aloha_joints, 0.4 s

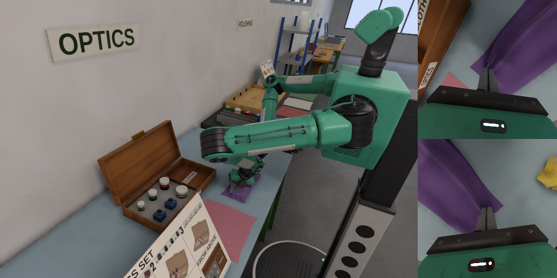R joints 77 19 -131 111 -146 64 -123, 450 -73 25, 37 1 -93, 82 -47 32, 1. L joints 77 26 -130 114 -148 63 -127, 451 119 25, 36 0 -93, -82 -47 -31, 2. Torso joints 776. Base. Camera 155 1039 829, 38 -79 -48, -88 -46 6
[1.336, 0.462, -2.267, 1.982, -2.584, 1.094, -2.219, 0.02, 1.351, 0.328, -2.280, 1.938, -2.543, 1.110, -2.147, 0.01, 0.776, 0.000, 0.000, 0.000]

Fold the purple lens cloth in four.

[1.336, 0.463, -2.267, 1.983, -2.583, 1.093, -2.220, 0.21, 1.352, 0.328, -2.279, 1.938, -2.541, 1.110, -2.148, 0.23, 0.776, 0.000, 0.000, 0.000]
